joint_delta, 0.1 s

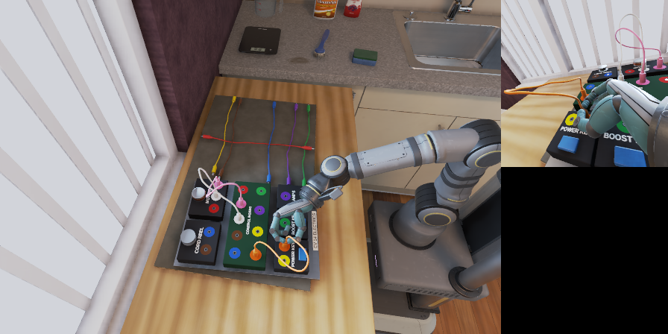R joints 10 -1 18 115 86 38 -30, 489 222 969, 0 89 -45, 100 0 0, 0, tips 15 30 90, 16 45 91, 6 36 60. Torso joints 356. Base. Camera 526 507 1623, 9 -61 -79, -99 -14 -1

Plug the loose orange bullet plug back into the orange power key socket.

R498508501502508496489501t499501500i500499500m500500500
